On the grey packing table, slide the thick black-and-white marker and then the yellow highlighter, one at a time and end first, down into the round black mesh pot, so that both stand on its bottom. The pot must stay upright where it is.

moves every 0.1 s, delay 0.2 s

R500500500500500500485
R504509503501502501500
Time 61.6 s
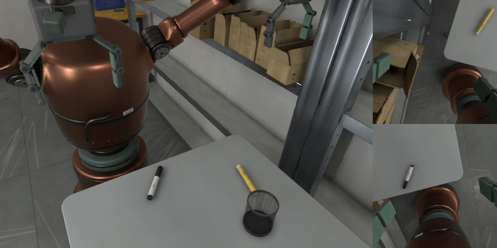C536 R447569375500600500412500452138e365526394 L578571458500600500412500452138e550546533

R512525507503504502471
R520542511507508503500
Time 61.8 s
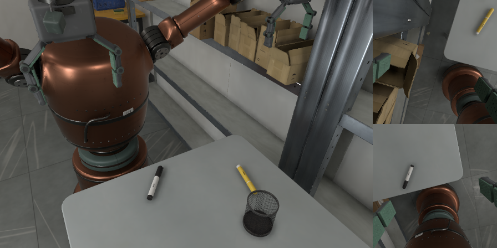C536 R448571375499600501412500453132e365526394 L578572458500600500412500452138e550546533

R525553513510512504466e525515486
R526559514513516505500e528519484
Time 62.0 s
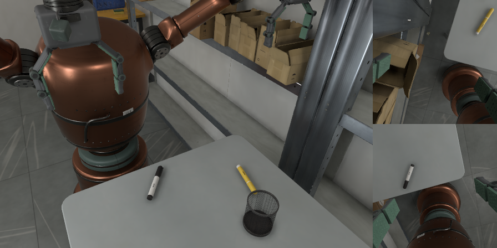C536 R450576377498600503410500455120e368528392 L578572458500600500412500452138e550546533

R526561514514517505469e528522483 L499499501
R525562514515517504500e526527480
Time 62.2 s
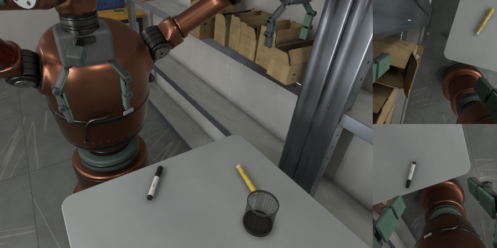C536 R455586379496599511407500463101e373531390 L579572458500600500412500452138e550546533

R525563513515517503472e523530479 L499499500
R523564513515517503500e520534478
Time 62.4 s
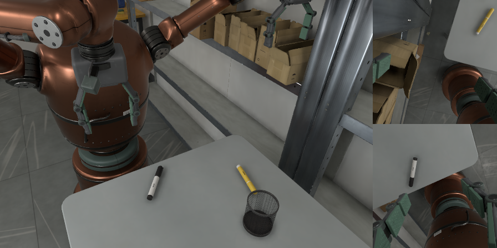C536 R461599382494597522403500475079e378535387 L579572458500600500412500452138e550546533

R522564512515517502476e516536478
R520565511515517501500e512538478
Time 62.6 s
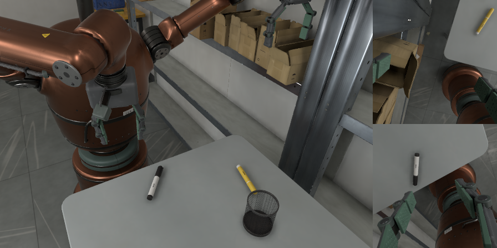C536 R465610384495595531401499485062e382540383 L578571458500600500412500452138e550546533

R519565510515518500500e509540478
R516566509515518499500e504542478
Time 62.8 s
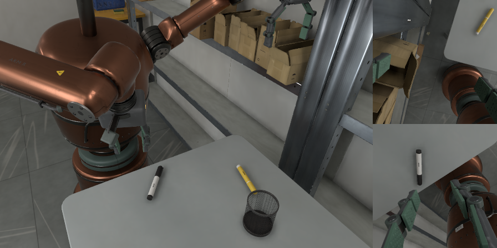C536 R468621386497592540400499495050e384547379 L578572458500600500412500452138e550546533

R514566508515517498500e500546478
R510561505513515498500e497544480
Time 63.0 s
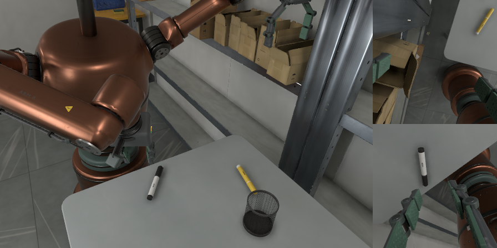C536 R471632387502588548400499506050e386554376 L578571458500600500412500452138e550546533

R506554503509511498500e497538484
R503538502505507498500e496525490
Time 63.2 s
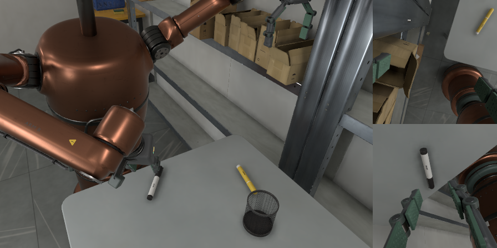C536 R473641388506585553401499512050e386561372 L578572458500600500412500452138e550546533

hold
hold
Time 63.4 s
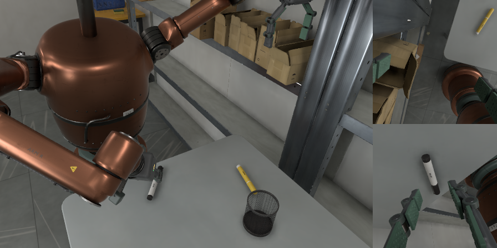C536 R473649389510582556402500518050e385567370 L578571458500600500412500452138e550546533

hold
R500500499500500500500
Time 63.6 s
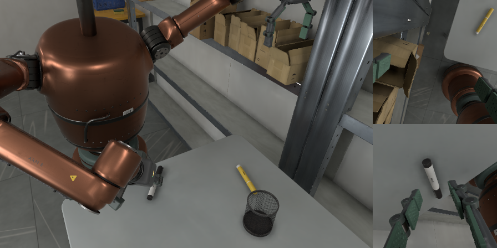C536 R473650389511582556402500518050e385568369 L578571458500600500412500452138e550545533

R500500500
hold
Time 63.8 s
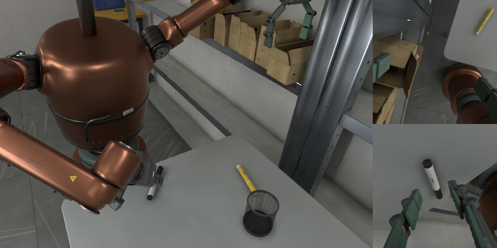C536 R473650389511582556402500518050e385568369 L578572458500600500412500452138e550545533

R500502500
R500511500
R500520499500500500494
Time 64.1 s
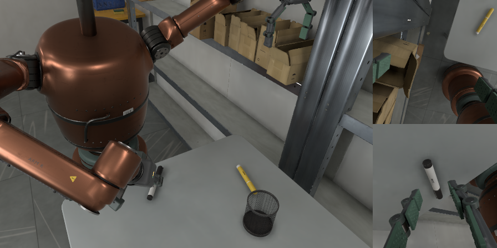C536 R473650389511582556402500518050e385568369 L578572458500600500412500452138e550545533

R501525499
R501524499500500500488
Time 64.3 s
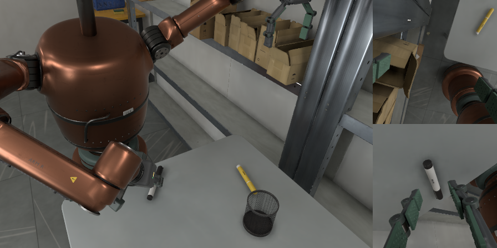C536 R474652389511582556402500518050e386570369 L578571458500600500412500452138e550545533

R500520500
R500515500500500500469
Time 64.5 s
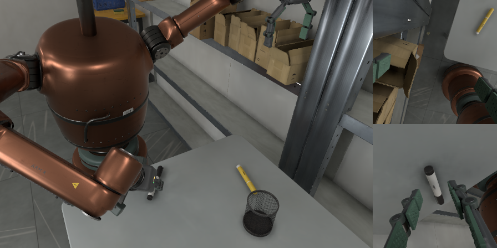C536 R474658388510582557402500518039e387573368 L578572458500600500412500452138e550545533

R500509500
R500505500
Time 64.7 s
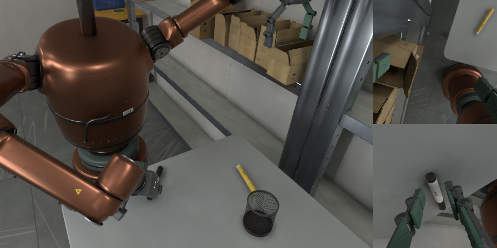C536 R474660388510582557402500518037e387574368 L578572458500600500412500452138e550545533

hold
hold
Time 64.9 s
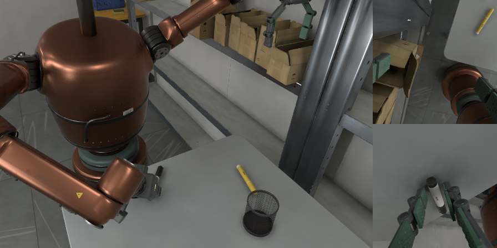C536 R474662388510582557402500518019e387575368 L578572458500600500412500452138e550545533

R500498500
R501485500499500500500e501488503
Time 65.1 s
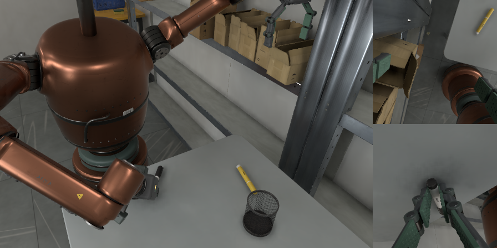C536 R474662388510582557402500518016e387575368 L578571458500600500412500452138e550545533

R503470499497499500500e500476507
R507456498492496501500
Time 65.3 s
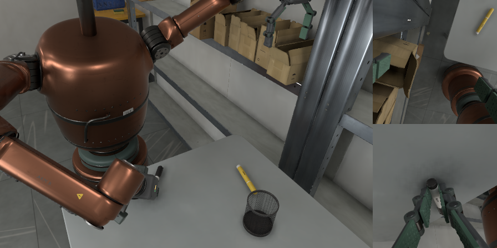C536 R474662388510582557402500518016e387575368 L578572458500600500412500452138e550545533

R510452497486493502500
R514454495481490503500
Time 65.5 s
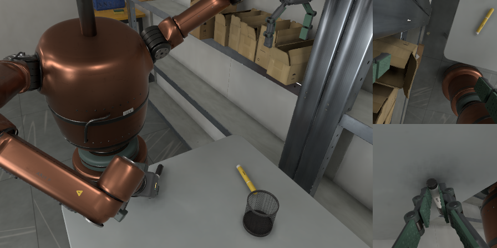C536 R475656388510583555402500518016e388569370 L578572458500600500412500452138e550545533

R518458494479489502500
R521461494479489502500e529460529
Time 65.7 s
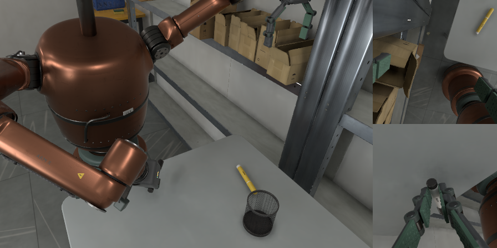C536 R476648387507587548401500513016e391562373 L578571458500600500412500452138e550545533

R524463493479489501500
R527465492478490500500
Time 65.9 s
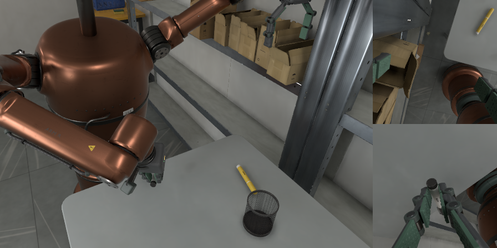C536 R480641386503593537400500507016e396555377 L578572458500600500412500452138e550545533

R529466491478490499500
R531469491478490498500
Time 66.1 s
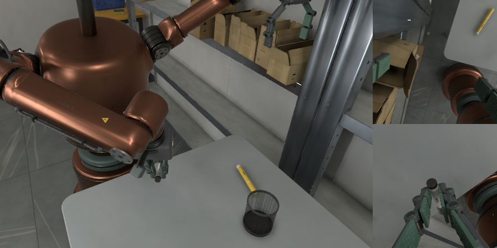C536 R485634384500597523400500499016e401550383 L578572458500600500412500452138e550545533

R533470491479489498500
R535473490479489497500
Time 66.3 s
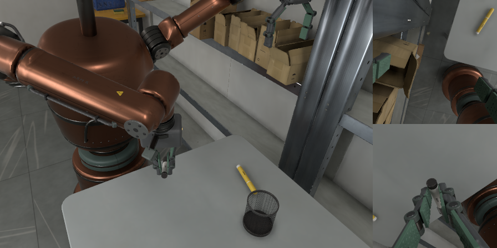C536 R489629383499599513400500494016e405545388 L578572458500600500412500452138e550545533

R536474490479489496500e525482532
R537476489478489495500
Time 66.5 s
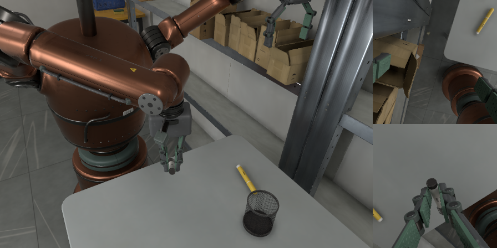C536 R496623381500600498401500486016e410542393 L578572458500600500412500452138e550545533

R538477489478490495500
R539479490479490494500
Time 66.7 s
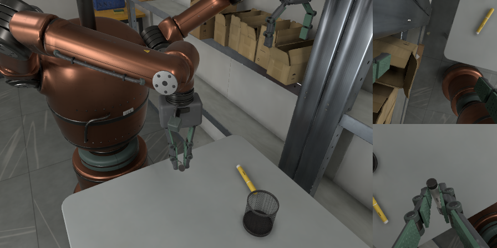C536 R501620380502599489402500482016e415540398 L579572458500600500412500452138e550546533

R540481490479490493500
R541483489480489493500
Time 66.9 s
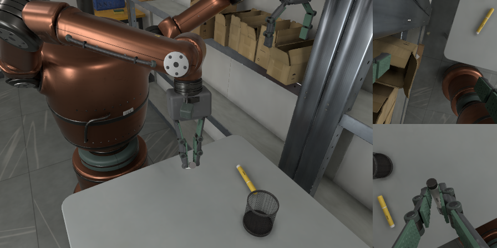C536 R509616377507596474403500474016e419538403 L578571458500600500412500452138e550545533

R542484489480489492500
R542486488480489492500
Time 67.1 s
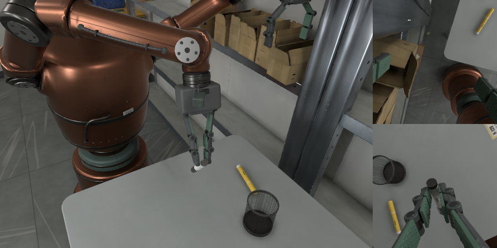C536 R516613375512592463405500468016e422537407 L578572458500600500412500452138e550546533

R542488488480489491500
R543490489480489490500
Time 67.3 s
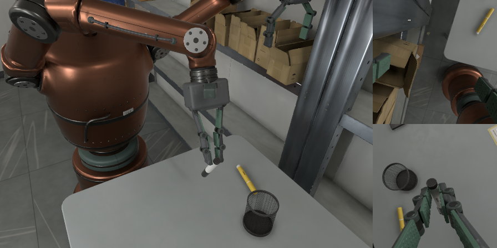C536 R523610373519587454407500462016e425537410 L578572458500600500412500452138e550546533

R543492489481489489500e515505514
R544495489481489489500e516509512
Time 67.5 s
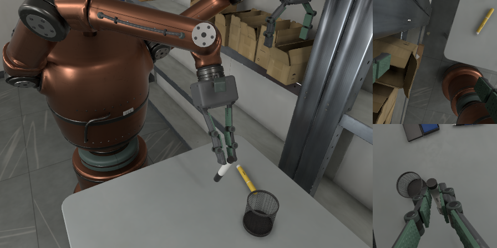C536 R528609372524582447409499458016e428538414 L578572458500600500412500452138e550546533

R543498489482489489500
R542503490485491490500
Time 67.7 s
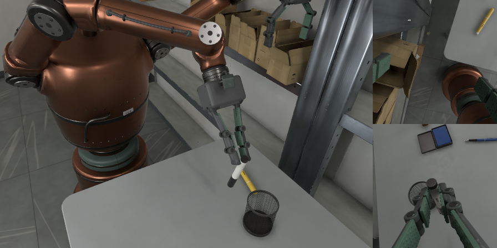C536 R538607369534571439413500451016e431539416 L578572458500600500412500452138e550545533

R538506490489494492500
R526507494
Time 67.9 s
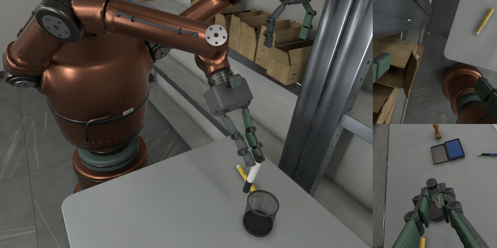C536 R545607367542563434416499446016e434542418 L578572458500600500412500452138e550546533

hold
R503501499499499499500
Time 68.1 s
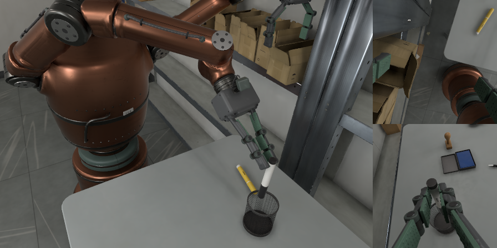C536 R550608366545559433417500444016e438546419 L578572458500600500412500452138e550546533

hold
hold
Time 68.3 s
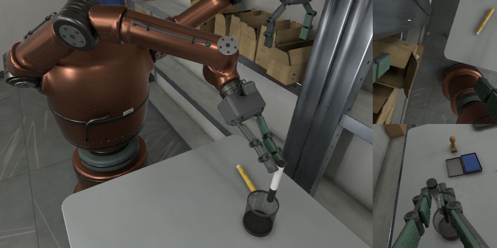C536 R552609366546558432417500444016e439546419 L579572458500600500412500452138e550546533

hold
hold
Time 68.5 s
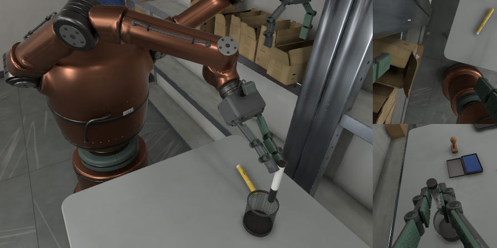C536 R552609366546557432418500443016e438546419 L578571458500600500412500452138e550545533

hold
R498499500
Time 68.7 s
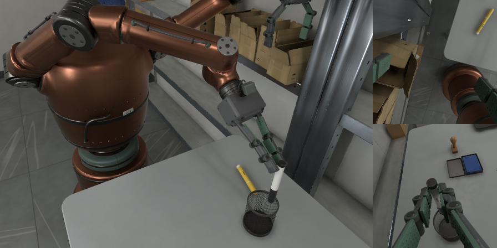C536 R552609366546557432418500443016e438546419 L578572458500600500412500452138e550546533

hold
hold
hold
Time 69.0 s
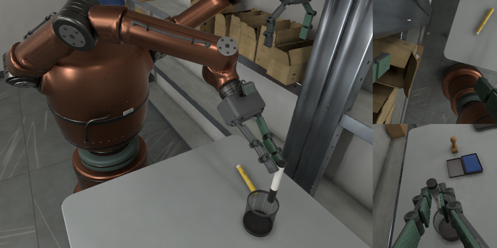C536 R552609366546558432418500443016e438546419 L578572458500600500412500452138e550545533

hold
R500516500
R499533500
R499547500e509520493
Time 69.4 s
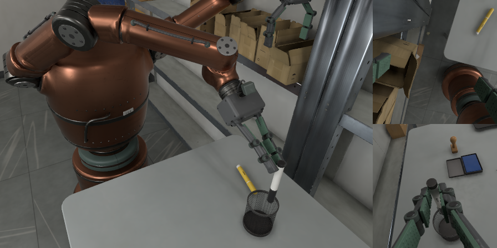C536 R552610366546557432417500444016e438546419 L578571458500600500412500452138e550545533

R500548500e509521494
R500543500e510520497
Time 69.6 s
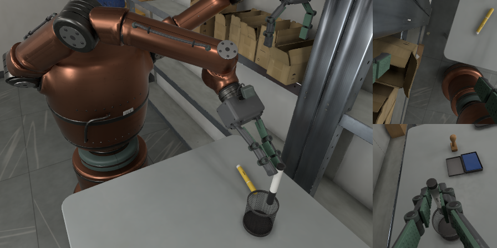C536 R552616365546558433417500444016e440549418 L578571458500600500412500452138e550545533

R499537501
R499531501
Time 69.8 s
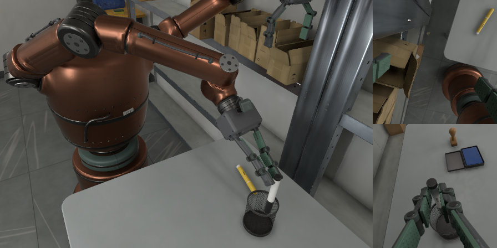C536 R552624365546558433418500443016e442553417 L579572458500600500412500452138e550546533

R499525501
R499518500
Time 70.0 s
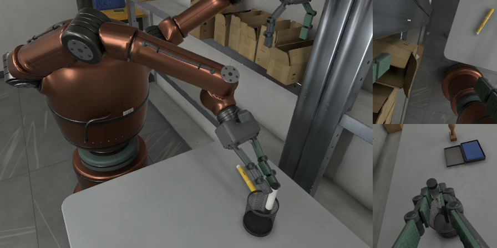C536 R552632366546557432418500443016e443555418 L578571458500600500412500452138e550545533

R500513500500500500515e503510496
R500507500
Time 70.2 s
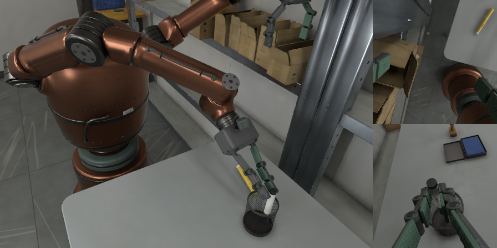C536 R552635365546557432417500443016e444557418 L579572458500600500412500452138e550545533

R500504500
hold
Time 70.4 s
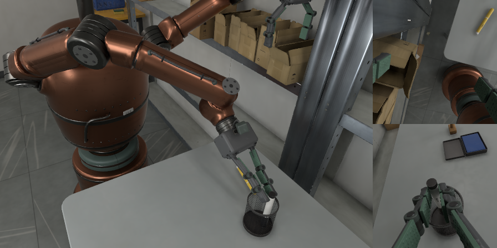C536 R552637366546558432417500443025e444559417 L578572458500600500412500452138e550546533

hold
hold
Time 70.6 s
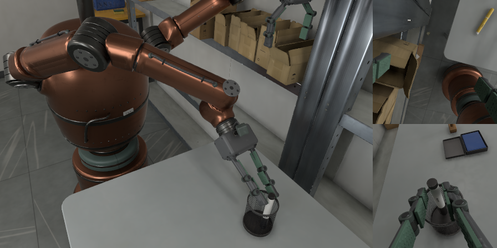C536 R552637365546557432417500444031e444559417 L579572458500600500412500452138e550546533

R499500500
hold
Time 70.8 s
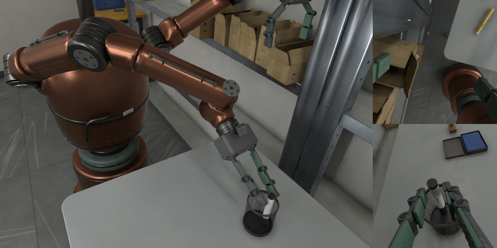C536 R552637366546557432417500444031e444559417 L578571458500600500412500452138e550546533

hold
hold
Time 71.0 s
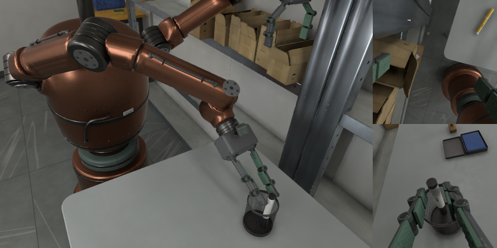C536 R552638366546557432417500444031e444559417 L579572458500600500412500452138e550546533

hold
R491485504 L492502491500500500485
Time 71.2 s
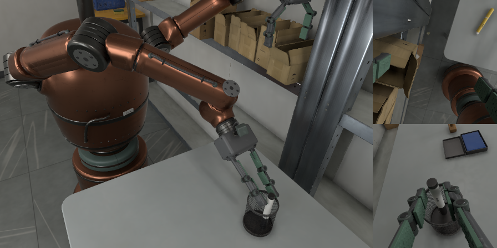C536 R552637366546557432417500443031e444559417 L578572458500600500412500452138e550546533

R481471508 L485506481500501500471e503500489
R467459508501500500500 L477511470501502500500e503498482
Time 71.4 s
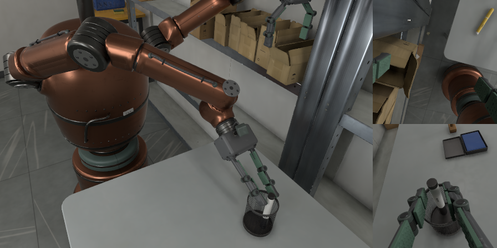C536 R551637366546558432417500444031e444558417 L578572458500600500412500452138e550546533

R455459506502500501500e462449492 L474516464501502500460e501496478
R447463501505501503500 L475522461501503501500e499493477
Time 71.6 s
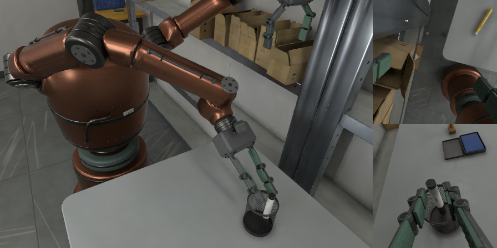C536 R548632367546557432418500443031e440550417 L576573455500600500412500452131e551545530

R442468499508501506500 L477526461501503501461
R439471495510502507500 L479529462501503501500
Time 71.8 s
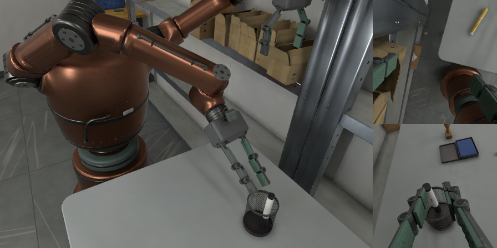C536 R541625368546558433418500443031e432541415 L571576448500600501411501453114e551544526

R437475494511502508500 L481531464501503501464
R435478492512502508500 L483533464501503501500
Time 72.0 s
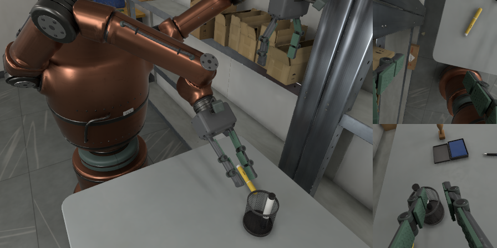C536 R531620368544562435417500444031e423535411 L568580442499600502411501455096e550543522

R435481491512502508500 L485535465501503501468
R435482490512502508500e440487473 L486536466501503501500e499499473
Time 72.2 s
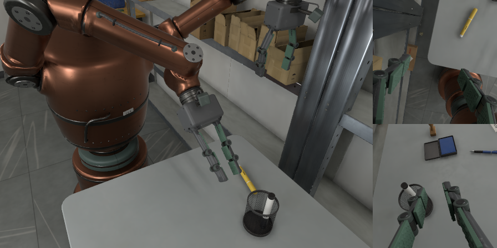C536 R517615366540569440417500445031e413530406 L564587434499600504410501457073e550543517

R434484489512502509500e441491476 L486538467501504501500e498500473
R434485489512502509500e441495478 L488539469501504501500e499501472
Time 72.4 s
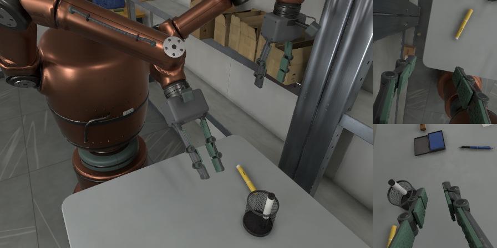C536 R507611365536575445416500446031e402528402 L561593428498600505409501459055e550542512

R434487489512502508500e441500479 L489541470e499504471
R434488488512502508500e442503481 L491541471501503501500e500506471
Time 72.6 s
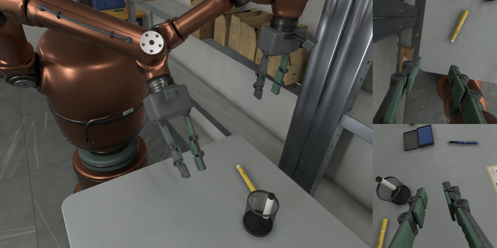C536 R495609363532580449415500447031e392527398 L559600423498600506408500461050e550542507

R434489487512502508500e443505484 L491542471501503501500e500508471
R434489486512502508500e445507486 L492542472501504501500e500509470
